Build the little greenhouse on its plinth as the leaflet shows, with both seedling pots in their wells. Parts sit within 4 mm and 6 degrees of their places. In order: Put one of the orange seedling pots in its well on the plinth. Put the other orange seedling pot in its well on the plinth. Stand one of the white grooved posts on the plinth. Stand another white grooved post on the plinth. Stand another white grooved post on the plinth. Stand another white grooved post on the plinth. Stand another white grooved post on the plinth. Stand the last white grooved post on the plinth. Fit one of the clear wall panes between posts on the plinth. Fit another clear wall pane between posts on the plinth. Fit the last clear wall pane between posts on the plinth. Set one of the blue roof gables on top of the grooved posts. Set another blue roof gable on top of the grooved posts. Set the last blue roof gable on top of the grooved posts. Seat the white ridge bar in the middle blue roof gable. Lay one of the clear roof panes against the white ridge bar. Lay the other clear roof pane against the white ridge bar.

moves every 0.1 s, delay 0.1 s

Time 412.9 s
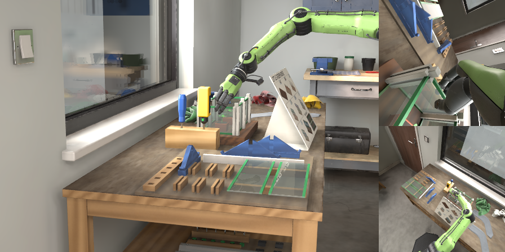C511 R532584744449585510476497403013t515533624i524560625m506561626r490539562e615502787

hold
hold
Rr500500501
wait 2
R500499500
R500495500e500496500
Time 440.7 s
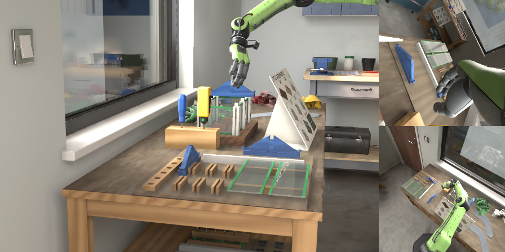C511 R545558715468595496518501402022t515529624i524565625m506566626r490540566e610473761

R515511467501511501500
R518511469501511501500
R521510471500510500500
R523509472500510501500
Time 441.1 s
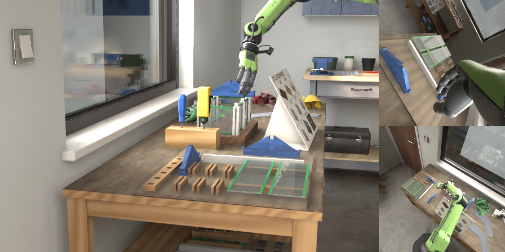C511 R552563701468595503502504400022t515529624i524565625m506566626r490540566e609469756

R525508474500510501500
R527508477499510501500
R528506480498510501500
R528504483498510501500
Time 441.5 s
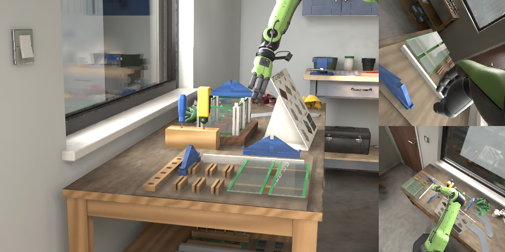C511 R563567690467594507487503401022t515529624i524565625m506566626r490540566e609465749

R527503486498508501500
R521502490498506501500
R514501494499504501500
R507501498499502500500
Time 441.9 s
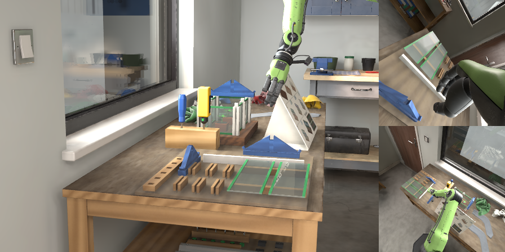C511 R573568685467594509475500403022t515529624i524565625m506566626r490540566e609463745

R502500500
hold
hold
R500502500
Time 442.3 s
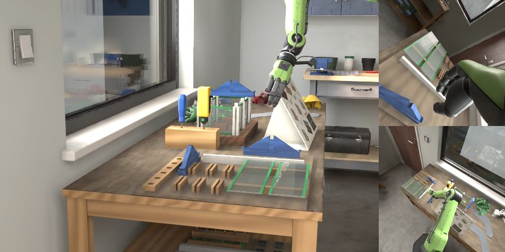C511 R574568685467594508474500403022t515529624i524565625m506566626r490540566e609463745

R500508500e500508499
R500516500e500515498
R500524499e500519494
R500528499e500521491
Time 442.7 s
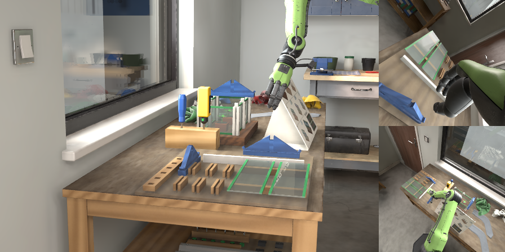C511 R574573685467594509474500403022t515529624i524565625m506566626r490540566e609469745

R500527499e500521493
R500525499e500522498
R500524500e500522499
R500521500e500523504
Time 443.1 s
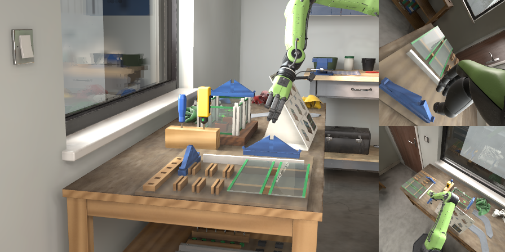C511 R574584685467594510474501403022t515529624i524565625m506566626r490540566e609479743

R500514499e500519507
hold
hold
hold
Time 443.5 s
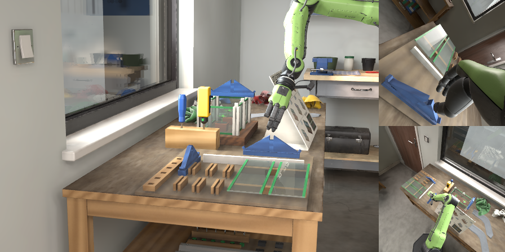C511 R574589684467594508474500403022t515529624i524565625m506566626r490540566e609484745

hold
hold
R500502500
R500507500e500507500
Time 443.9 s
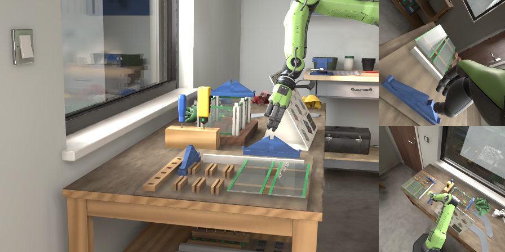C511 R574589685467594508474500403022t515529624i524565625m506566626r490540566e609484745

R500515500e500515500
R500522500e500520497
R500525500e500522496
R500523500e500522500
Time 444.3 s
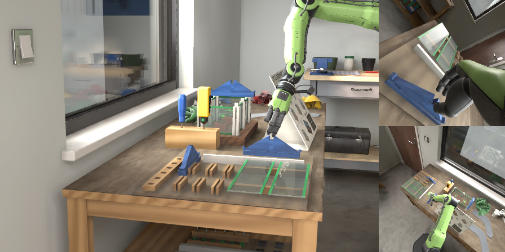C511 R574596685467594509474500403022t515529624i524565625m506566626r490540566e609492745

R500516500e500517501
Re500508501
R500500500
hold
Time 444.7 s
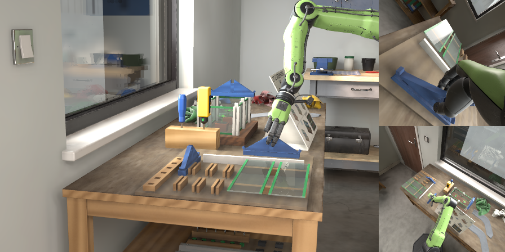C511 R574601685467594508474500403022t515529624i524565625m506566626r490540566e609496745

hold
hold
Rt500505500i500495500m500494500
hold
Rt500505500i500495500m500494499
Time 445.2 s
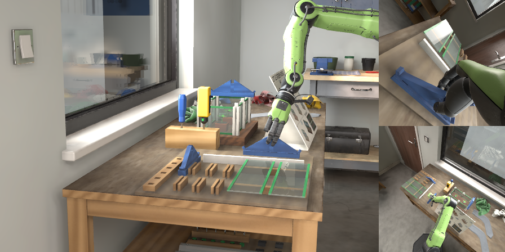C511 R574601685467594509474500403015t515532624i524562625m506561626r490540566e609496745

Rt500504500i500495500m500494499
Rt500499500i500495500m500497500
Rt500501500i500499500m500499500
Rt501507498i499499499m500498499r500500499
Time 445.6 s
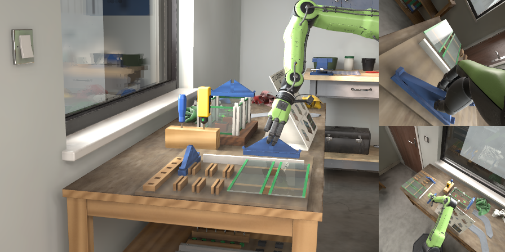C511 R574601685467594509474500403012t515531625i524558626m506558626r490540566e609496745

Rt501512497i499498499m500497498r500500497
Rt501512496i499496498m500496497
Rt501511497i499494498m500494497r500500497
Rt501510497r500500497
